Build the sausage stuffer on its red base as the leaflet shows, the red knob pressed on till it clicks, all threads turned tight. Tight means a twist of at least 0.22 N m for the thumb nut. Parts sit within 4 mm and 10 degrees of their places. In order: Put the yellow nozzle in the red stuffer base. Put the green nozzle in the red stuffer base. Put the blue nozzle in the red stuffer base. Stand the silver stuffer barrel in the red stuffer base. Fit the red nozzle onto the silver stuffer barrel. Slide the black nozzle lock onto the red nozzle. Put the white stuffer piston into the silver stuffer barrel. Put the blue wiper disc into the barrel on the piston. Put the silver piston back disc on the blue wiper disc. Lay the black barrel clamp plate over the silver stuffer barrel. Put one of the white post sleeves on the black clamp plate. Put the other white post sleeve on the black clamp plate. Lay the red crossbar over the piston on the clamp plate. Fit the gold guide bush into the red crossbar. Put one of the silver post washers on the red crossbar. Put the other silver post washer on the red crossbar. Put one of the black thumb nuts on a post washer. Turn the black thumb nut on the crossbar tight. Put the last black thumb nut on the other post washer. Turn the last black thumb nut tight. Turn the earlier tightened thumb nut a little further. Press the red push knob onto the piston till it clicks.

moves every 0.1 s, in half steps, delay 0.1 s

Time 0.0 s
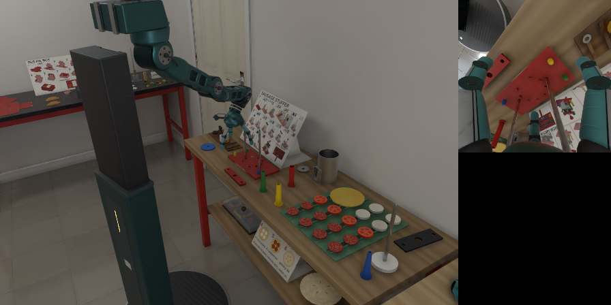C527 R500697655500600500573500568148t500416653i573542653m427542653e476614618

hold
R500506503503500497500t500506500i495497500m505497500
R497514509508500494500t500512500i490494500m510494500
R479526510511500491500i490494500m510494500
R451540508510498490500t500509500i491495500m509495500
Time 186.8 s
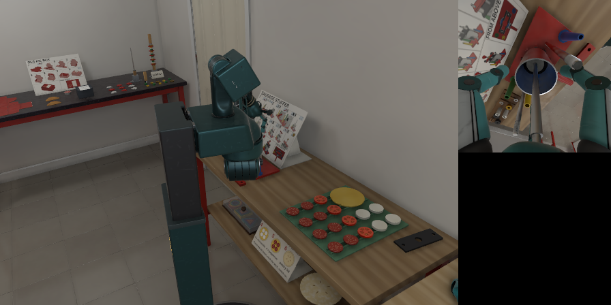C527 R522682647500600500412500453097t500443652i549528652m450529652e505657581

R500446500
R500434500
R500430498
R500430498
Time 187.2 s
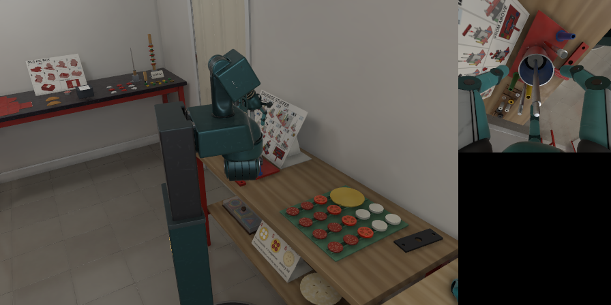C527 R522668647500600500412500453097t500443652i549528652m450529652e505646583

R501428496
R506430491
R528440470
R554452447502500499500
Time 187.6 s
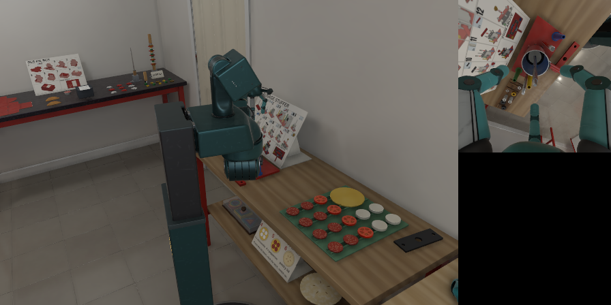C527 R524653644500600501412500453097t500443652i549528652m450529652e507636583

R577468447510496492500
R591480456516494485500
R595492457514496483500
R592498453512502484500
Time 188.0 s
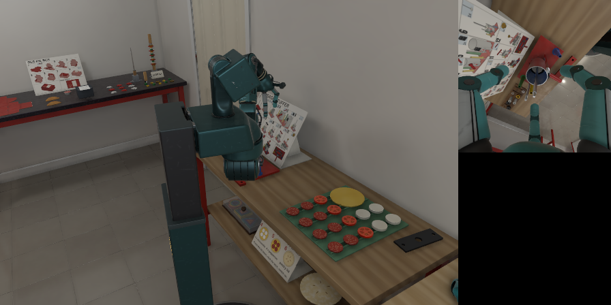C527 R541648635508599510413511451097t500443652i549528652m450529652e517648582

R589502448510508486500
R588506443507514487500
R585512439505516489500
R582514436505518489500
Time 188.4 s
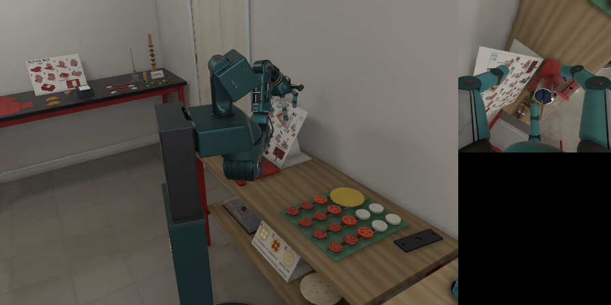C527 R563649621520597516412525460097t500443652i549528652m450529652e528658578

R578516435502522490500
R576520432500524492500
R575524430499524494500
R571524429501524496500
